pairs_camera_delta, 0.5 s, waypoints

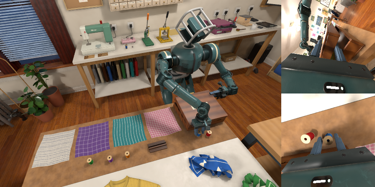R 398 266 891, 11 84 53, -97 20 -12, 40. L 553 14 1047, -97 20 -12, 2 60 80, 40. Base. Camera 864, -6 -72 -69

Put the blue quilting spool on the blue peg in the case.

R: position x=+0 y=+0 z=+0 grip=-8 | L: position x=+0 y=+0 z=+0 grip=-1 | base forward=+0 left=+0 turn_left=+0.0
